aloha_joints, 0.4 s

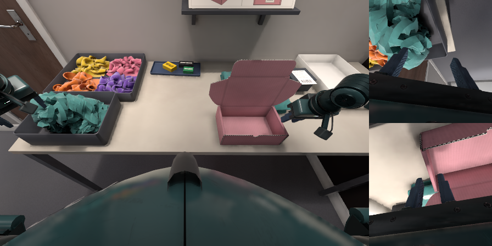R joints 100 80 -116 115 70 -57 42, 447 -377 115, 38 1 -93, 0 100 1, 28. L joints 91 88 -92 117 64 -87 86, 405 481 192, 25 35 -90, -82 57 0, 84. Torso joints 410. Base. Head 0 52. Camera 104 0 530, 62 0 -79, 0 -100 0
[1.596, 1.530, -1.612, 2.044, 1.121, -1.515, 1.495, 0.76, 1.741, 1.396, -2.018, 2.009, 1.224, -0.996, 0.727, 0.26, 0.410, 0.000, 0.000, 0.000, 0.001, 0.907]

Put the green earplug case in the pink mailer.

[1.596, 1.532, -1.612, 2.045, 1.121, -1.514, 1.495, 0.76, 1.741, 1.397, -2.018, 2.010, 1.224, -0.996, 0.727, 0.26, 0.410, 0.003, 0.014, -0.075, 0.003, 0.907]
